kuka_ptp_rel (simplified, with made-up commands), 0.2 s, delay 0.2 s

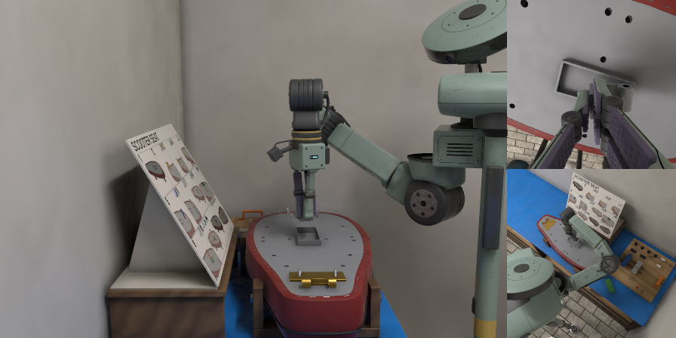R joints 22 116 -62 117 -54 101 67, 469 253 186, 0 -1 -100, 62 -78 0, 3. Torso joints 556. Base. Camera 134 1349 451, 38 -91 -15, -92 -38 -2

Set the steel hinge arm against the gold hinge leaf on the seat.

PTP_REL {A1 -9.04, A2 -0.36, A3 -2.98, A4 -4.67, A5 -2.21, A6 0.19, A7 6.45}
GRIP(0.2)
